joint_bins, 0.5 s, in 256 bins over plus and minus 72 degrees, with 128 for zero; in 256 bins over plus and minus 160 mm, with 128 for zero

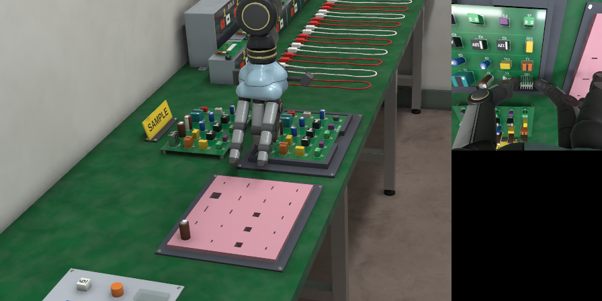R joints -1 36 11 118 -11 27 -82, 619 98 34, 0 2 -100, -19 98 2, 28, tips 0 -27 176, 30 124 158, 0 24 179, -30 121 160. Torso joints 474. Camera -110 1329 736, 50 -74 -45, -85 -52 -9

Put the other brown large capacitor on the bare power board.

124 123 131 127 130 134 122 46 128 128 128 128 128 128 128 128 128 128 129 128 128
